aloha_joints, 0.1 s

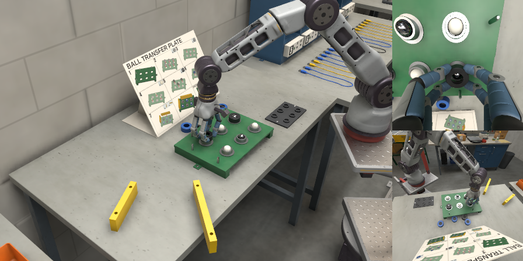R joints -13 40 84 0 56 -40, 917 148 72, -1 0 -100, 60 80 0, 21, tips 20 -18 145, 18 19 146, -18 19 145, -18 -20 145. Torso joints 362. Base. Camera 925 1269 892, 2 -81 -58, -100 -3 1
[-0.234, 0.699, 1.466, 0.001, 0.983, -0.692, 0.17, 0.020, -0.018, 0.145, 0.018, 0.019, 0.146, -0.018, 0.019, 0.145, -0.018, -0.020, 0.145, 0.362, 0.000, 0.000, 0.000]

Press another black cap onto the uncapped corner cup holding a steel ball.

[-0.234, 0.712, 1.475, 0.001, 0.961, -0.692, 0.05, 0.017, 0.001, 0.137, 0.021, -0.013, 0.130, -0.015, -0.012, 0.130, -0.015, 0.013, 0.128, 0.362, 0.000, 0.000, 0.000]
